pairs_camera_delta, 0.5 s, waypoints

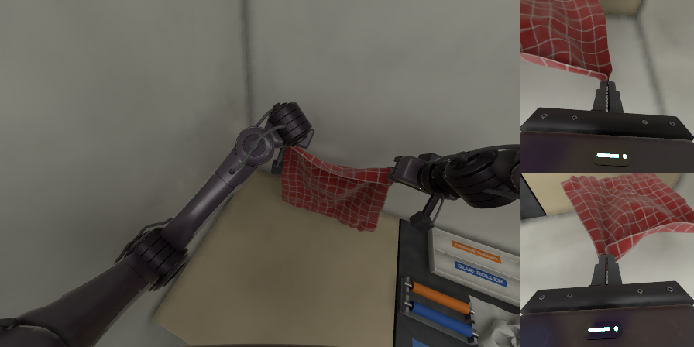R 321 9 515, 4 1 100, -92 -38 4, 2. L 79 -107 616, 12 -7 99, -92 -37 8, 2. Base. Head 0 49. Camera 1591, 0 -66 -75

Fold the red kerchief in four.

R: position x=-1 y=+0 z=+0 grip=+1 | L: position x=-1 y=+0 z=+0 rotation rx=+0.0 ry=+0.1 rz=-0.1 grip=+1 | base forward=+0 left=+0 turn_left=+0.0
